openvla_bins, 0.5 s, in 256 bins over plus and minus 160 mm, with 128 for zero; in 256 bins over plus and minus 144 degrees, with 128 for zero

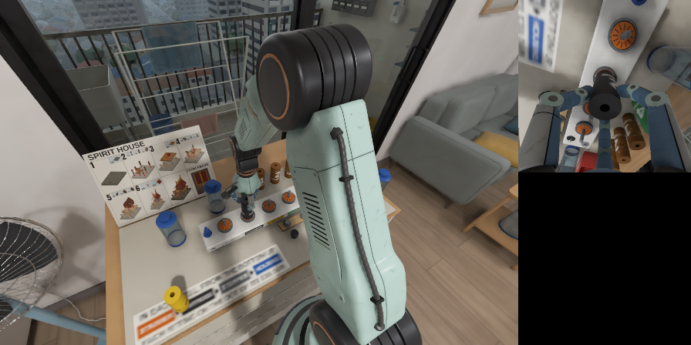R -42 103 756, -1 71 70, -32 -67 67, 37, tips 0 -27 147, 25 14 146, -22 13 146. Base. Camera 749, 0 -70 -71

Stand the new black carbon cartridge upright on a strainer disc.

128 115 115 128 128 128 114 128 116 129 138 134 130 116 135 129 128 128 128
